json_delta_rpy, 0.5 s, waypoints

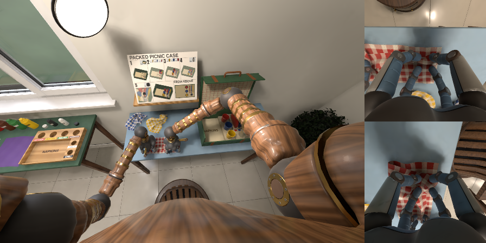R 474 22 21, 0 0 -100, -69 72 0, 36, tips 0 -27 179, 28 0 179, 0 28 178, -28 0 179. L 500 210 22, 0 0 -100, -69 72 0, 36, tips 0 28 179, 28 0 179, 0 -28 179, -28 0 179. Base. Camera 106 -8 1005, 53 -7 -84, -13 -99 0

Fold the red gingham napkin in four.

{"right": {"position": {"x": -0.2, "y": -0.3, "z": -4.3}, "index": {"index_x": -0.6, "index_y": 0.0, "index_z": 0.0}, "middle": {"middle_x": 0.0, "middle_y": 0.6, "middle_z": 0.0}, "ring": {"ring_x": 0.6, "ring_y": 0.0, "ring_z": 0.0}}, "left": {"position": {"x": -0.1, "y": -0.6, "z": -4.0}, "thumb": {"thumb_x": 0.0, "thumb_y": -1.0, "thumb_z": -0.5}, "index": {"index_x": -0.7, "index_y": 0.0, "index_z": -0.1}, "middle": {"middle_x": 0.0, "middle_y": 1.9, "middle_z": -0.5}, "ring": {"ring_x": 0.7, "ring_y": 0.0, "ring_z": -0.1}}, "base": {"forward": -0.1, "left": 0.1, "turn_left": 0.0}}
